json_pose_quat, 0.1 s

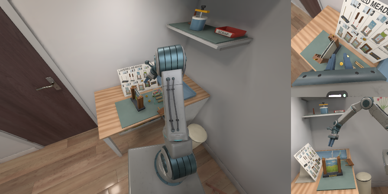R 668 40 278, 27 46 -85, 86 -50 0, 24. Camera 2 139 811, 66 -9 -74, -14 -99 0
{"arm": {"position": [0.668, 0.040, 0.278], "rotation": [0.137, -0.834, -0.478, -0.240], "gripper": 0.024}}

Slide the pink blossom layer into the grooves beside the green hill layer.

{"arm": {"position": [0.680, 0.005, 0.278], "rotation": [0.147, -0.799, -0.541, -0.218]}}
